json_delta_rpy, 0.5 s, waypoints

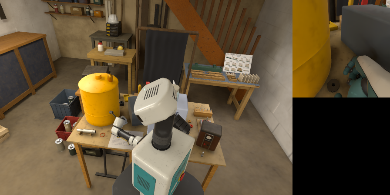R 609 -369 24, 54 2 -84, 4 -100 0, 28, tips 16 17 107, 16 77 107, 6 44 74, -10 40 66, -22 39 60. Base. Camera -171 345 1038, 47 -67 -57, -80 -60 5

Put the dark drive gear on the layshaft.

{"arm": {"position": {"x": 20.9, "y": 1.0, "z": -23.1}, "rotation": {"roll": -0.1, "pitch": 0.1, "yaw": 0.0}, "grip": 0.30, "thumb": {"thumb_x": -0.4, "thumb_y": 0.4, "thumb_z": -0.5}, "index": {"index_x": -0.2, "index_y": 0.1, "index_z": 0.0}, "middle": {"middle_x": 0.0, "middle_y": 0.0, "middle_z": 0.7}, "ring": {"ring_x": 0.0, "ring_y": 0.0, "ring_z": 0.5}, "little": {"little_x": 0.7, "little_y": 0.0, "little_z": 0.6}}, "base": {"forward": 0.3, "left": 0.0, "turn_left": 0.0}}
